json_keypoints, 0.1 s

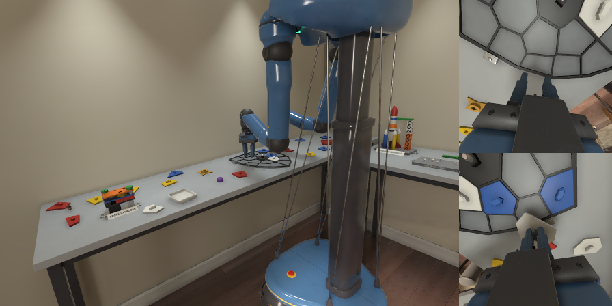R 469 -146 66, 0 -1 -100, 97 -25 0, 12. L 391 139 68, 0 -1 -100, -92 -40 0, 34. Base. Camera -644 957 445, 80 -53 -26, -57 -82 -8
{"right": {"points": [469.0, -145.2, 186.0, 453.7, -142.3, 66.0, 484.3, -150.4, 66.1]}, "left": {"points": [391.2, 139.9, 188.2, 366.5, 128.5, 68.3, 415.7, 149.8, 68.2]}, "base": [0.0, 0.0, 0.000]}

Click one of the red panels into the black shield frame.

{"right": {"points": [477.7, -101.2, 186.8, 468.3, -97.2, 66.8, 486.5, -105.4, 66.7]}, "left": {"points": [361.0, 190.2, 188.0, 339.7, 174.0, 68.0, 381.9, 207.0, 68.0]}}
